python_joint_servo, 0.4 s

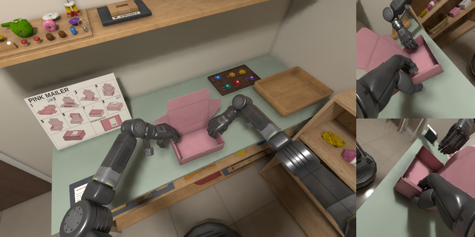R joints 58 15 -36 38 76 -87 -90, 566 -161 855, -1 2 -100, -11 99 2, 3, tips 14 38 123, 19 56 124, 5 57 124, -12 58 120, -28 57 109. L joints 67 29 -66 69 97 -66 -52, 551 96 940, 1 -5 -100, -16 99 -5, 39, tips 15 -20 124, 21 -74 125, 4 -74 125, -12 -75 122, -28 -77 109. Torso joints 354. Base. Camera 169 130 1640, 58 -13 -80, -28 -96 -4
right.servo_j([1.017, 0.266, -0.634, 0.655, 1.332, -1.518, -1.568])
right.gripper.move(0.003)
right.move_thumb(0.014, 0.038, 0.123)
right.move_index(0.019, 0.056, 0.124)
right.move_middle(0.005, 0.057, 0.124)
right.move_ring(-0.012, 0.058, 0.120)
right.move_little(-0.028, 0.057, 0.109)
left.servo_j([1.163, 0.513, -1.155, 1.204, 1.695, -1.147, -0.915])
left.gripper.move(0.039)
left.move_thumb(0.015, -0.020, 0.124)
left.move_index(0.021, -0.074, 0.125)
left.move_middle(0.004, -0.074, 0.125)
left.move_ring(-0.012, -0.075, 0.122)
left.move_little(-0.028, -0.077, 0.109)
torso.move(0.354)
base.move(0.000, 0.000, 0.000)

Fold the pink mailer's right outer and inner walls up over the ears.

right.servo_j([1.015, 0.267, -0.634, 0.653, 1.332, -1.515, -1.571])
right.gripper.move(0.000)
right.move_thumb(0.018, 0.071, 0.106)
right.move_index(0.020, 0.037, 0.115)
right.move_middle(0.005, 0.044, 0.117)
right.move_ring(-0.012, 0.059, 0.120)
right.move_little(-0.027, 0.054, 0.108)
left.servo_j([1.162, 0.510, -1.157, 1.204, 1.691, -1.143, -0.910])
left.move_thumb(0.015, -0.019, 0.124)
left.move_ring(-0.012, -0.076, 0.122)
